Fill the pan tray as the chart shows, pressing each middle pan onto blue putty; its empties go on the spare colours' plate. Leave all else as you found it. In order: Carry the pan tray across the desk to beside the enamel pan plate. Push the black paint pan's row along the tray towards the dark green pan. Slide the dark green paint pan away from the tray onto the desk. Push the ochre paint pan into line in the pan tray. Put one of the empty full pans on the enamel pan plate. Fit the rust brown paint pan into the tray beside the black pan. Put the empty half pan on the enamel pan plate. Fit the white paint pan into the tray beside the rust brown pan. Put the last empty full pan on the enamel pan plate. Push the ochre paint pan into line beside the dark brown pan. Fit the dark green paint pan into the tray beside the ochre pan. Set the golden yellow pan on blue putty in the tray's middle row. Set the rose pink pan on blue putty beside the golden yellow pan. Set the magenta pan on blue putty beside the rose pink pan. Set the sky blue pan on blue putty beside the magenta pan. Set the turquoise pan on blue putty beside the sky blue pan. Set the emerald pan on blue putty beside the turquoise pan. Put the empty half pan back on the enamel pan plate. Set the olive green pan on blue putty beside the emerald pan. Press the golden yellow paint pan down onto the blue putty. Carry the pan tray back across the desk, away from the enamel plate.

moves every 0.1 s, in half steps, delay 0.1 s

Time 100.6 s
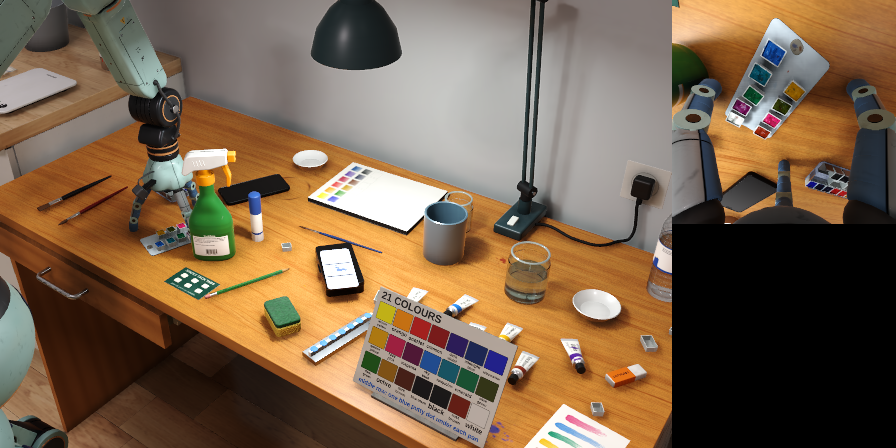C535 R414714565502600496438505578142t500418646i571541647m429541646e391573535

R504500508498496498500
hold
R502502502500496500500
R500500502500498500500
R500500502
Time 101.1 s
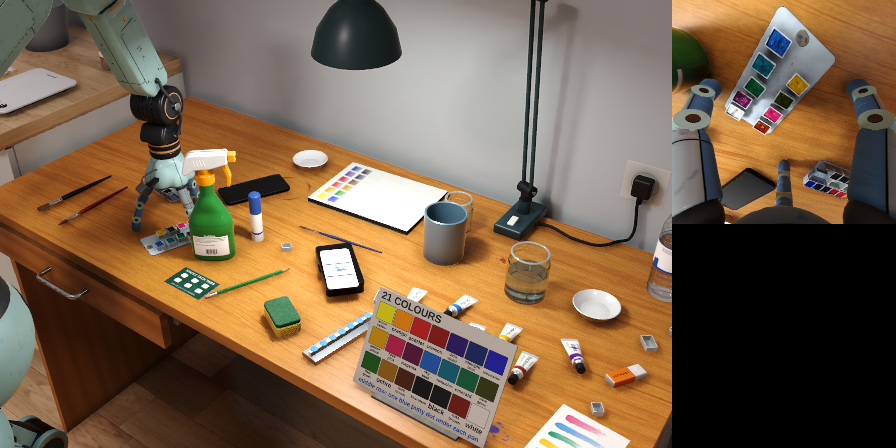C535 R415714567503600495435506576142t500418646i571541647m429541646e391574536

hold
hold
R504498496
R506496492
R506498490
R506500490
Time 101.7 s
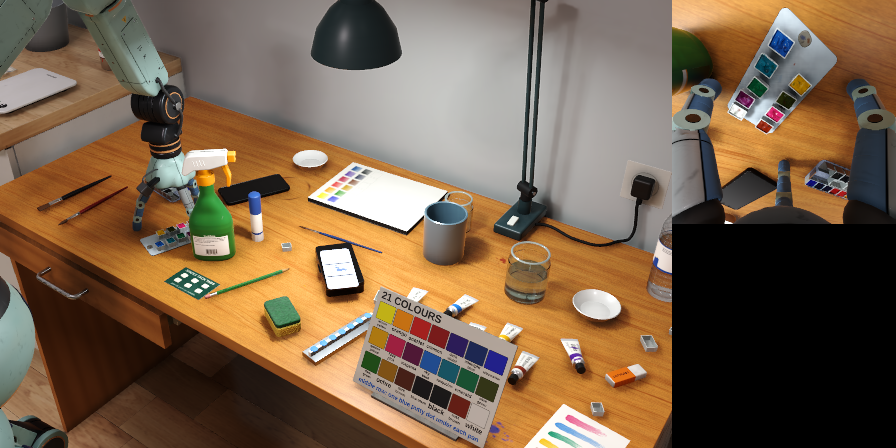C535 R416713566503600495435506576142t500418646i571541647m429541646e392574535

R508500490
R510500490
R510500490
R510500490t500497499
R506500494
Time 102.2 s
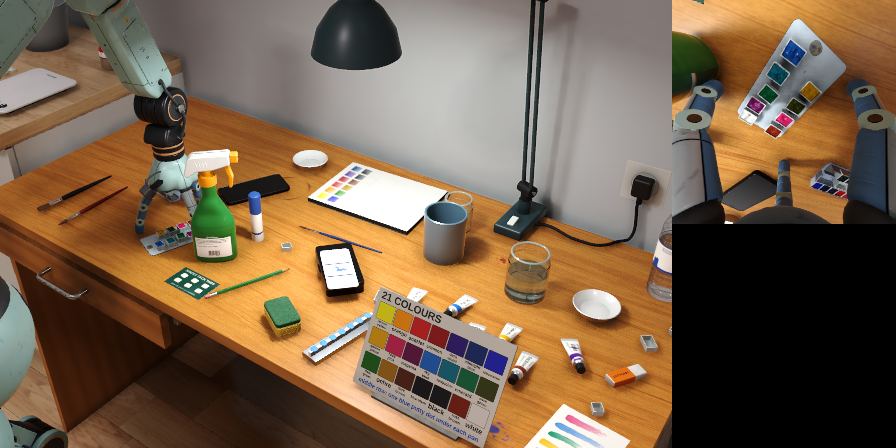C535 R418713564503600495435506576142t500420647i571541647m429541646e393574534

Rt500496499
hold
hold
hold
hold
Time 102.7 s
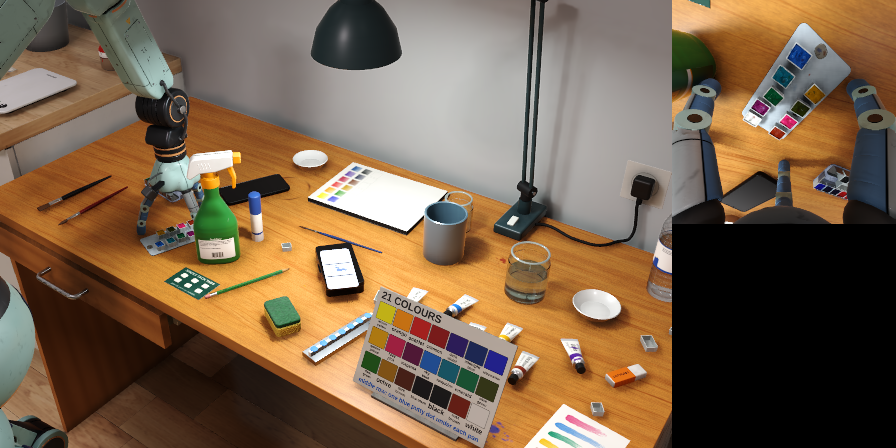C535 R419713563503600495435506576142t500417647i571541647m429541646e393573534

R502500496502500498500
R506498494t500501500
R508498492
R508500490
R508500488
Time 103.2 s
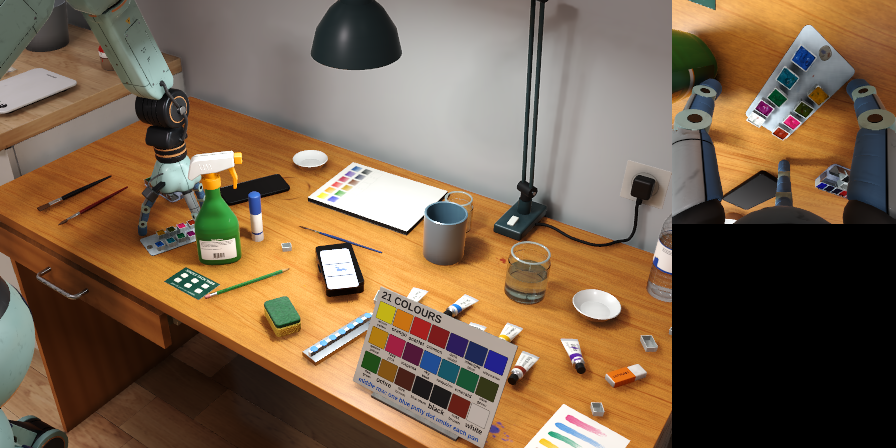C535 R420713562504600496435506576142t500419647i571541647m429541646e394573533

R510500488
R508500490t500497499
R506500494
hold
Rt500496498
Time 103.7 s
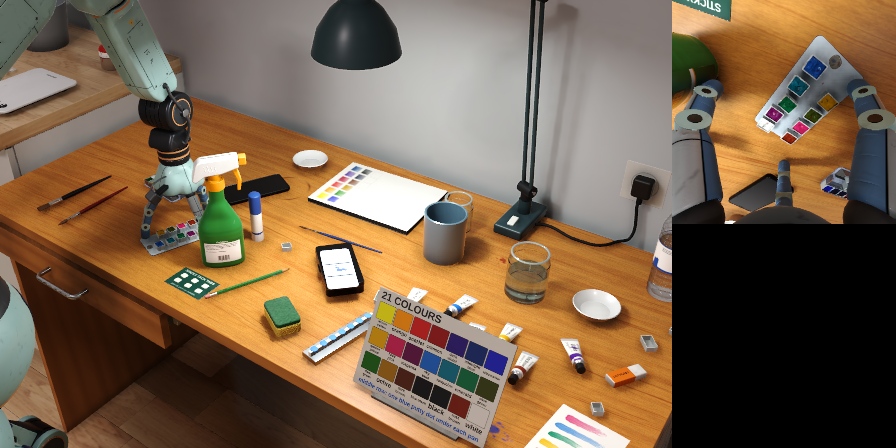C535 R422713559504600496435506576142t500420647i571541647m429541646e395573532

hold
hold
hold
Rt500499500
Rt500503500i497498500m504498500
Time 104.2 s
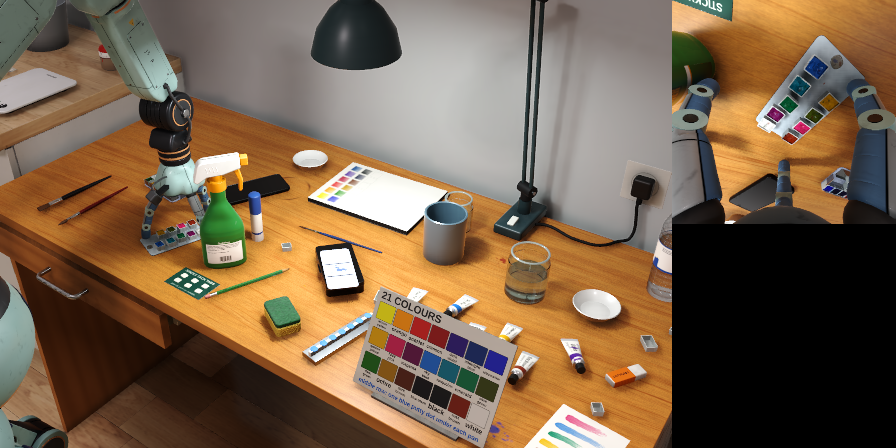C535 R422713559504600496435506576142t500416646i571541647m429541646e395573532

R496498504t500514501i490494500m511493500
R492492508t500514501i490494500m511493500
R490480512t500512501i490494500m510494500
R488466514t500507500i492495500m504498500
R482468520498510500500t500505500i496498500m505498500
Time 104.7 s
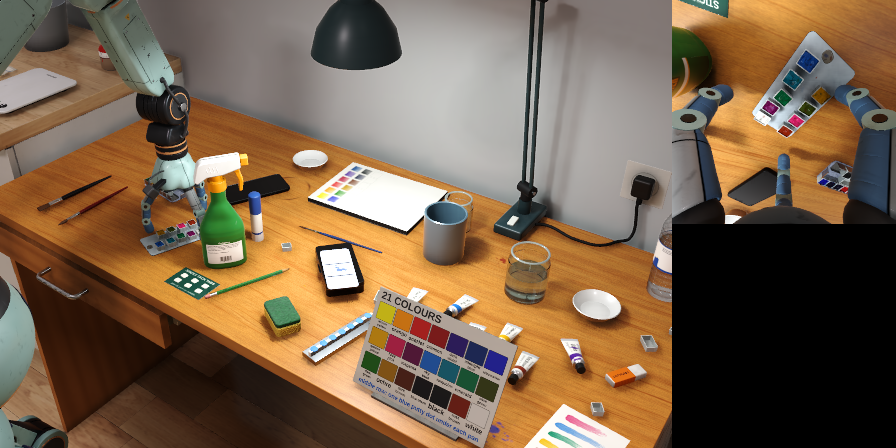C535 R420710561504600495435506576120t500431647i559534647m441534646e394571532

R476478530498526498500t500505500i496498500m504498500
R468482544496540498500t500497500i496498500m506497500
R460480554494552496500t500497500i499499500m502499500
R456480562492558496500t500499500i500499500m501499500
R454482568490560498500t500506500i494496500m506496500
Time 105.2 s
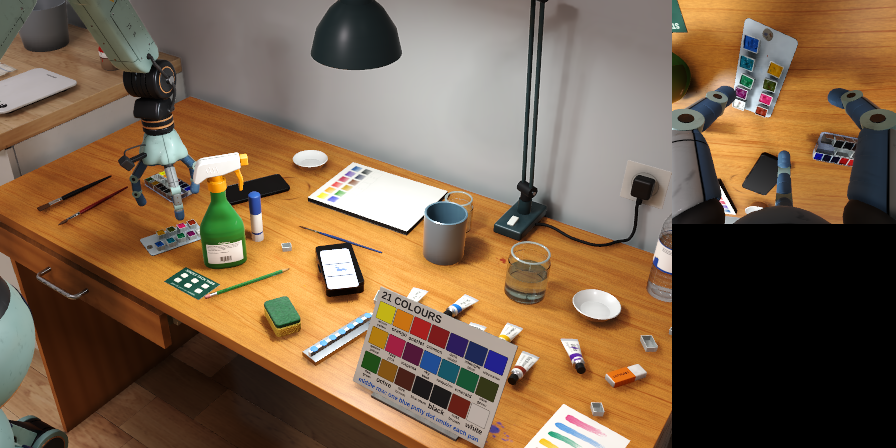C535 R412703572505599490465511593111t500433647i554531647m447531646e386569534

R456490566490562498500t500503500i499499500m501499500
R460496562490562500500t500503500i501501500m498501500
R466500554490562502500
R472504546490564502500
R476508540490562502500
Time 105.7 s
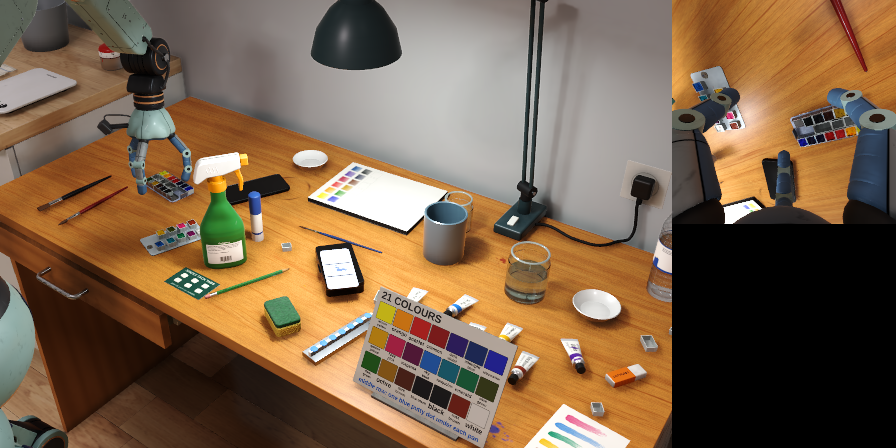C535 R400701589496598479523521595108t500437647i554531647m446531647e381577544

R478508538492562504500
R480508534494558504500
R484508530496550504500
R488506524498540504500
R492504516498530502500
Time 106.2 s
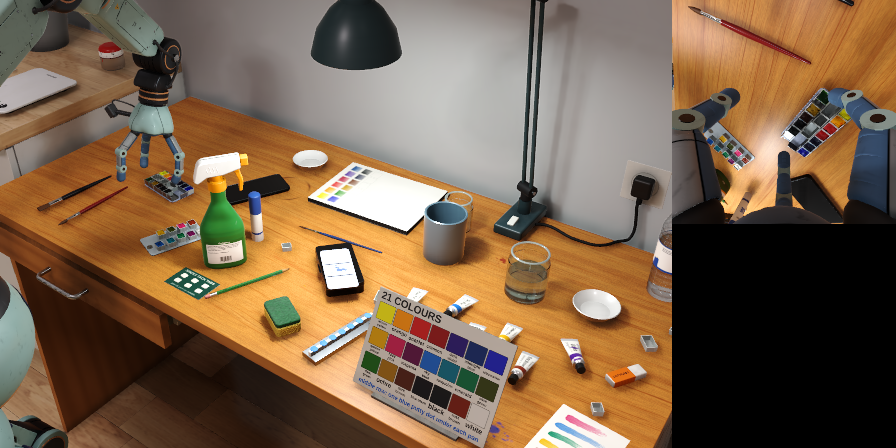C535 R394703598481596479567529569109t500438647i554531647m446531647e382587549

R496502508498516500500
hold
hold
R500518500502498502500
R500536502
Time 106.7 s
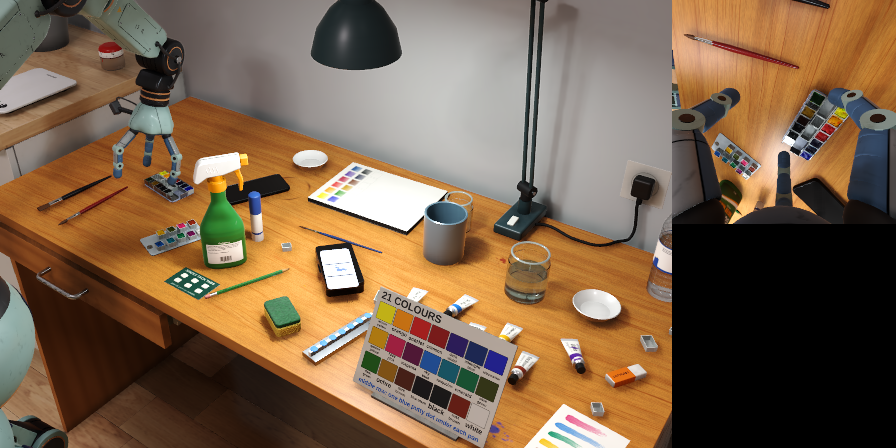C535 R393704600478596480574530561109t500438647i554531647m446531647e383589550

R500534502
R500522500
R500514498
R500510500
hold
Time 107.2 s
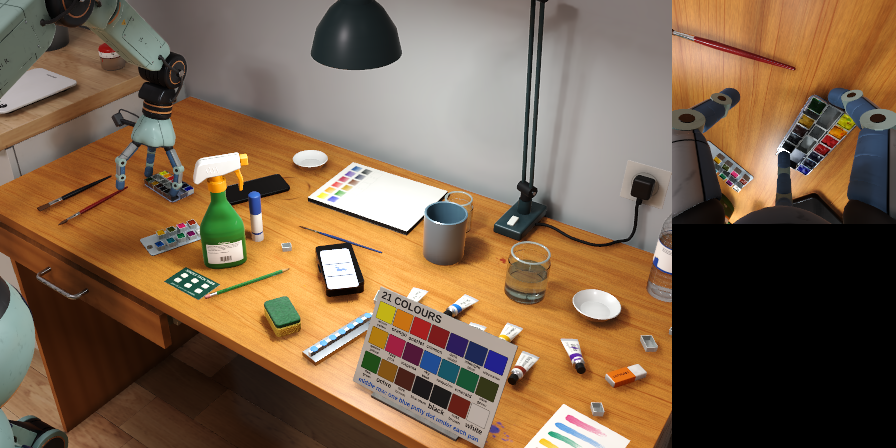C535 R393711600478595480573530562109t500438647i554531647m446531647e384594551

hold
R500500500
hold
hold
R502500502t500505500i496498500m505497500
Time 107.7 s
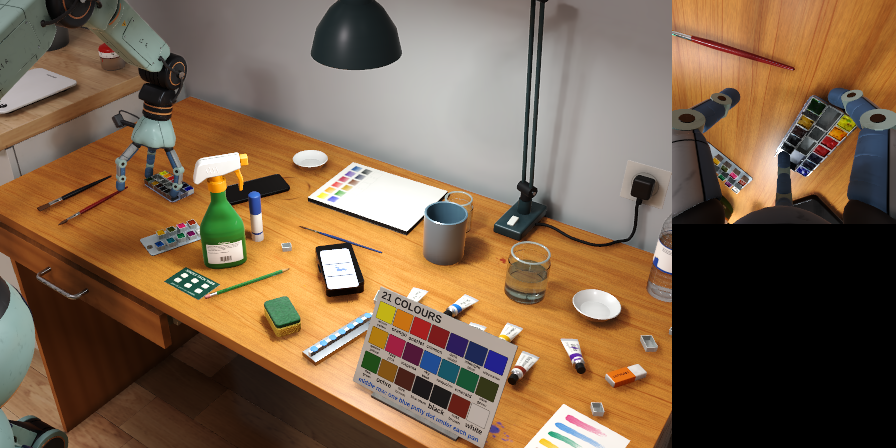C535 R393711600478595480573530562109t500438647i554531647m446531647e384594552

hold
R502500502
R502500502i501500500m501500500
R502500502i501500500
Rt500501500
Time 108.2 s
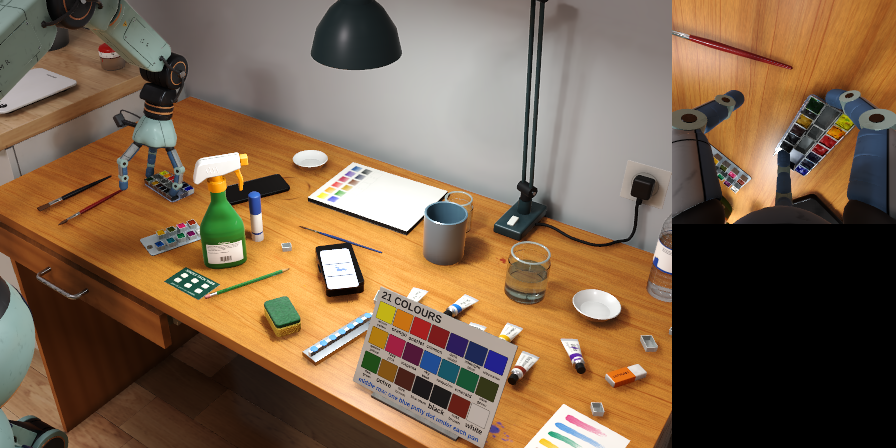C535 R394711600478595480573530562102t500442647i552530647m449529646e384595552

Rt500503500i500501500
hold
Rt500501500i497499500m504498500
Rt500501500i495497500m506497500
hold
Ri495498500m505497500
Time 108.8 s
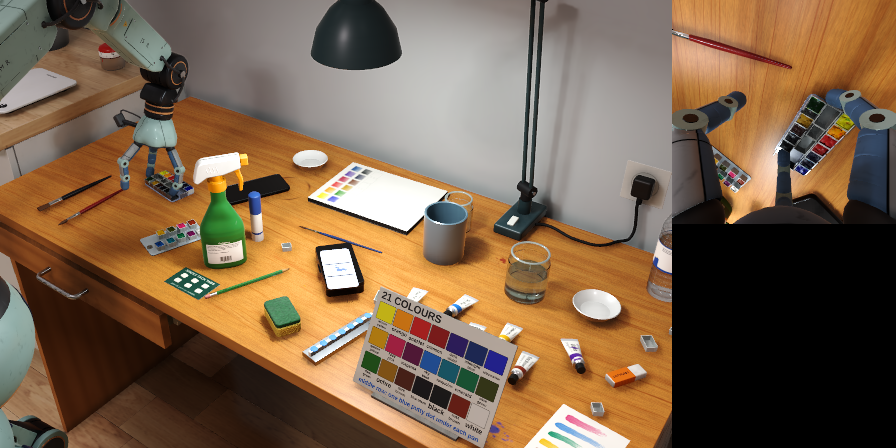C535 R394711601478595480573530562099t500445647i552529647m450528646e384595552

Rt500501500
hold
hold
hold
hold
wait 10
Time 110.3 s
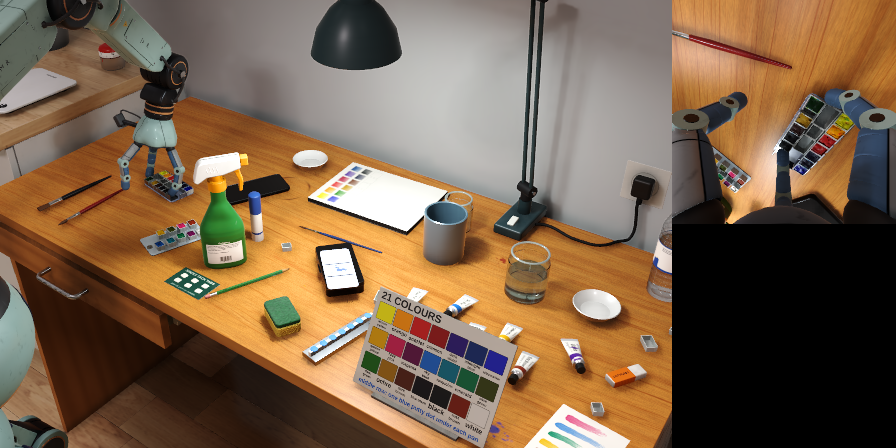C535 R394711600478595480573530562097t500446647i552529647m450527646e384595552

hold
hold
Rt500501500i494498501m506498501
hold
hold
Ri494498500m506498500
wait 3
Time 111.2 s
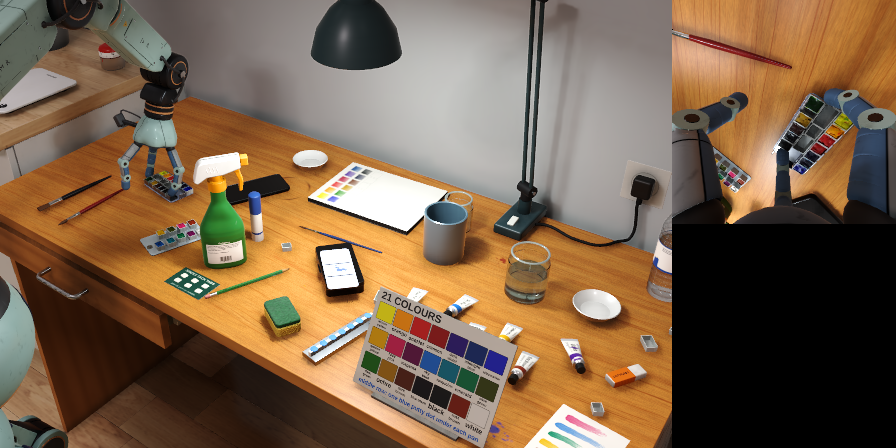C535 R394711601478595480573530562096t500447647i552528647m451526647e384595552

hold
hold
hold
hold
hold
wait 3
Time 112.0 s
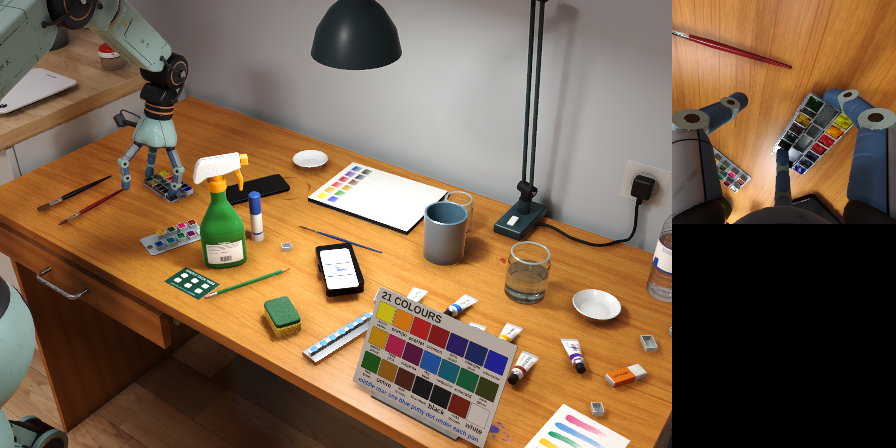C535 R394711601478595480573530562095t500447647i552528647m451526647e384595552

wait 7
Rt500501500i493498500m507498500
Rt500502500
hold
Ri493498500m508498500
hold
Ri492498500
Rt500501500m509498500
Rt500498500i495500500m502502500
Ri494500500m503502500
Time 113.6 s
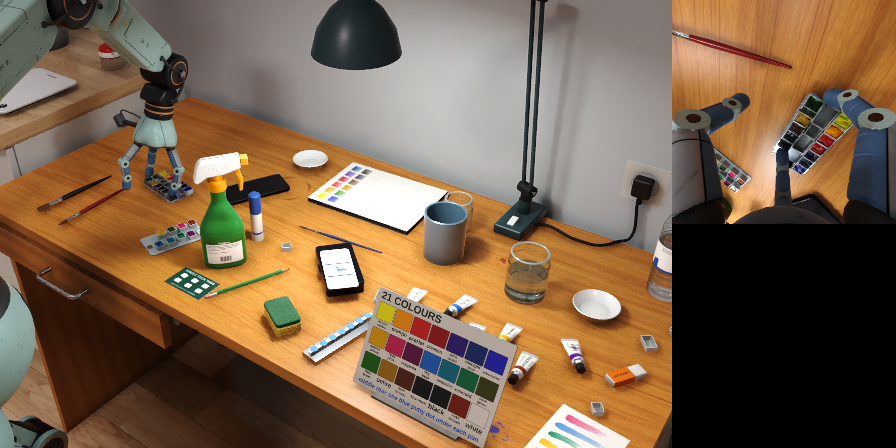C535 R394711601478595480573530562093t500449647i551527647m451526647e384595552

hold
Ri493499500m505501500
Ri492499500
Rm507500500
Ri491499499m507500499
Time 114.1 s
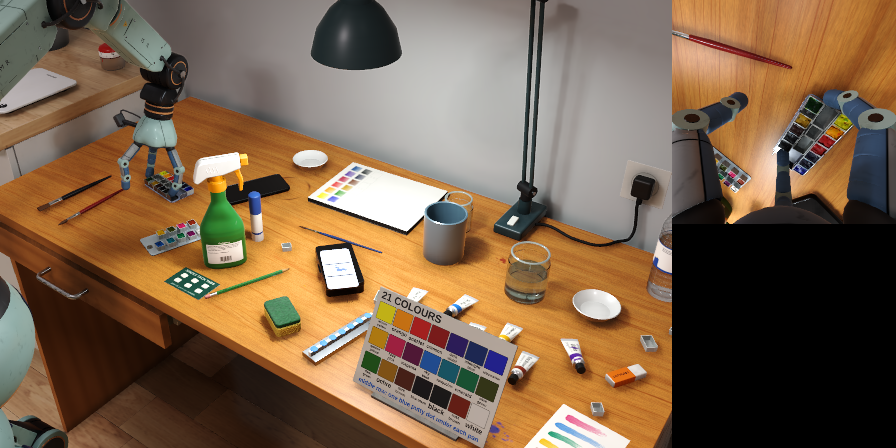C535 R394711600478595480573530562096t500447647i550528647m450528647e384595552

Rm508500499
Ri490498499m509500499
Ri490498500
Rm510499500
Ri490498500m511498500
Ri489498500m512498500
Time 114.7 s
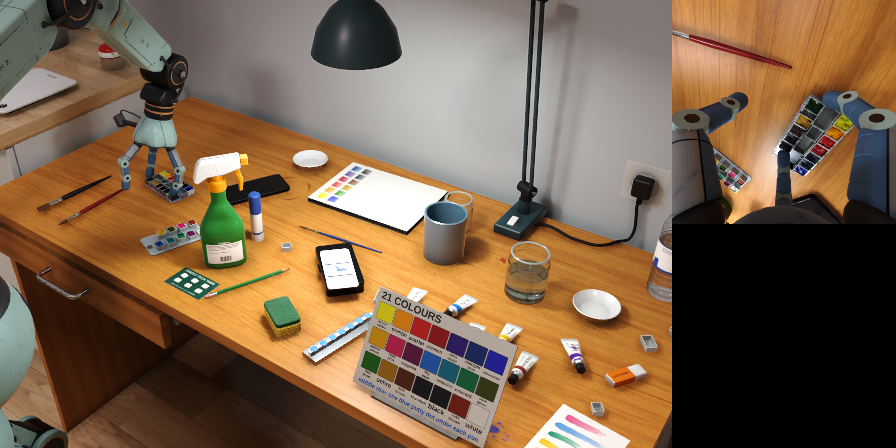C535 R394711600478595480573530562096t500447647i549528646m450529646e384595552

Rm512498500
Ri495499500m507498500
Ri496499501
Rm506498501
Ri496499501
